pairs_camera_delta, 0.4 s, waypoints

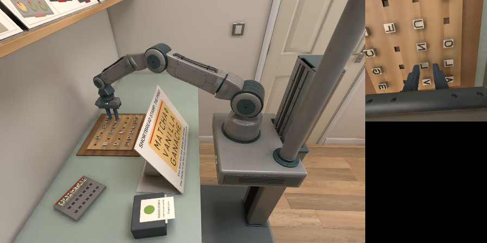R -390 -24 1065, 1 79 61, -100 -4 7, 26. Base. Camera 710, -3 -77 -64

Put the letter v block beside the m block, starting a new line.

position x=+6 y=-19 z=+41 rotation rx=+2.1 ry=-1.8 rz=-1.7 | base forward=+1 left=+0 turn_left=+0.0
